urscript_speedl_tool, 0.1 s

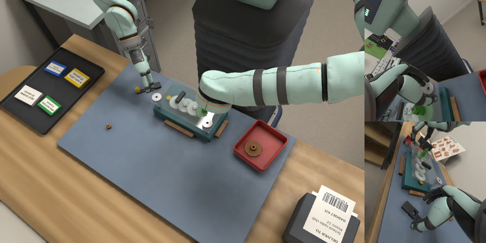R -175 678 544, 0 100 0, 32 0 -95, 55, tips 12 6 105, 18 73 106, 3 73 105. L 46 638 426, 1 100 -1, -8 -1 -100, 32, tips 13 -16 105, 18 -61 106, 3 -61 105. Base. Camera 1558, -8 86 50, 100 10 0

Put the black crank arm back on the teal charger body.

speedl(in_tool([0.000, 0.000, 0.000, 0.00, 0.00, 0.00]), a=5) # right
rq_move(80) # right
set_thumb([0.000, 0.000, 0.000]) # right
set_index([0.000, 0.000, 0.000]) # right
set_middle([0.000, 0.000, 0.000]) # right
speedl(in_tool([-0.005, 0.002, 0.003, 0.00, -0.07, -1.99]), a=5) # left
rq_move(153) # left
set_thumb([0.000, 0.000, 0.000]) # left
set_index([0.000, 0.000, 0.000]) # left
set_middle([0.000, 0.000, 0.000]) # left
set_base([0.000, 0.000, 0.00])
